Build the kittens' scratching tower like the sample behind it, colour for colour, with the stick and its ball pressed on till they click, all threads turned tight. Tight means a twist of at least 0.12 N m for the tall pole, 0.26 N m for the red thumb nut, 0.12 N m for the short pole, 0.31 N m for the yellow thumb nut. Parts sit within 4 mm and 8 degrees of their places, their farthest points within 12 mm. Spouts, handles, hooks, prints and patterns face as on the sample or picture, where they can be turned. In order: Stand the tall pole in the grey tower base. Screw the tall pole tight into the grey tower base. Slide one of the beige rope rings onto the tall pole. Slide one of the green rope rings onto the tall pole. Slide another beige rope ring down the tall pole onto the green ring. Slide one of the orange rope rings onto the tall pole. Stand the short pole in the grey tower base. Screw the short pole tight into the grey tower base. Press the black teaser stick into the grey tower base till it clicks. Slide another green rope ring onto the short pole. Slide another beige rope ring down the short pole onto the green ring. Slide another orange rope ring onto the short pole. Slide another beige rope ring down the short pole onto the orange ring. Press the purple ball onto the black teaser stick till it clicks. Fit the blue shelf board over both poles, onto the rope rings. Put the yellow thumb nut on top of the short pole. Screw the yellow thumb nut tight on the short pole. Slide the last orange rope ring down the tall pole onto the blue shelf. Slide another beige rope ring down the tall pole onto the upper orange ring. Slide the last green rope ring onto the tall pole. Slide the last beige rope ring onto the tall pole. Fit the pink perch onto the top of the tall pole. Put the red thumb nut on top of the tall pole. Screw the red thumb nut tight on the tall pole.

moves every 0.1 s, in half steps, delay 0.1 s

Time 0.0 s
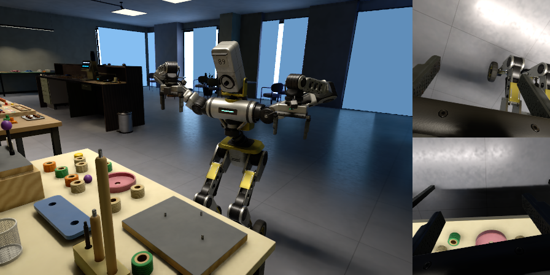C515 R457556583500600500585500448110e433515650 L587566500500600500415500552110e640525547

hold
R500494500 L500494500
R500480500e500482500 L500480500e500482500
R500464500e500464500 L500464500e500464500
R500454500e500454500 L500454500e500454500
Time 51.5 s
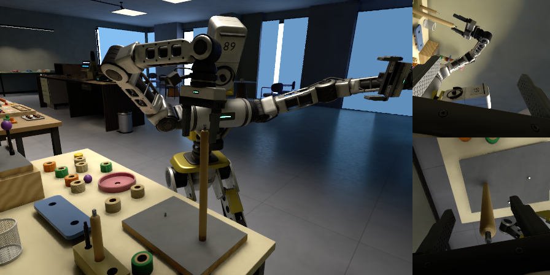C515 R493543404491599490424500565078e436497444 L631504453408498460507401488110e630521523

R451568431484508518500e491536473
R453578435484508518500e490542470
R454578438484508518500e490550468
R455580436482508517500e493552467
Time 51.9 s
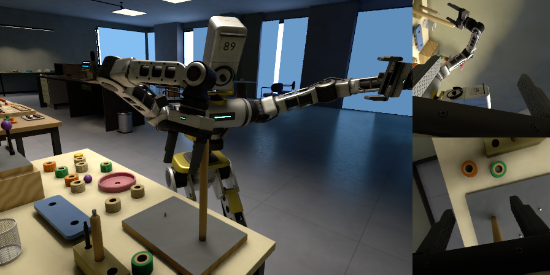C515 R483558389477595479428498569078e434505439 L631504453408498460507401488110e630521523

R455580436482508517500e495552471
R454578438484508518500e499552471
R454578438484508518500e501556472
R454580438482508517500e507554474
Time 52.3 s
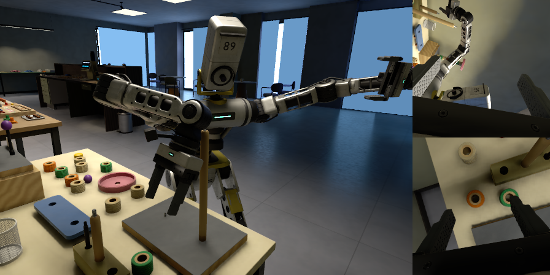C515 R472577373462587469433497574078e433519430 L631504453408498460507401488110e630521523

R454580438482508517500e508556477
R455578436485508516500e515556476
R454576438485508516500e519558477
R456576439484508518500e526560478
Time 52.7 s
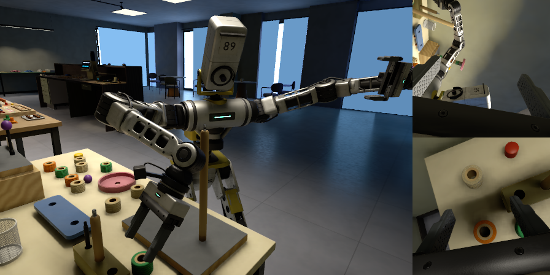C515 R461594360449577462438498579078e437531425 L631504453408498460507401488110e630521523

R459574441482506517500
R464564449486506515500e527554487
R470552457488504511500e527552487
R480536471493504507500
